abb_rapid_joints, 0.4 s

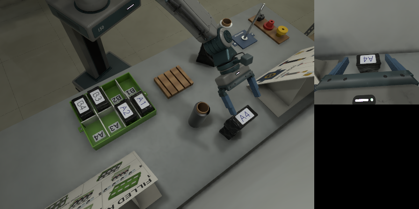R joints 17 60 32 78 57 -33 111, 856 -39 188, 81 -23 -53, -27 -96 1, 110. Torso joints 563. Camera 792 -460 741, -26 37 -89, 78 62 3
MoveAbsJ [17.4,59.8,31.9,78.0,56.8,-32.6,110.8], vmax, fine, tool0;
g_MoveTo 109.8;
Set_torso [562.9];

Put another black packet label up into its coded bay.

MoveAbsJ [15.8,65.9,30.4,69.3,57.8,-30.1,107.6], vmax, fine, tool0;
g_MoveTo 110.0;
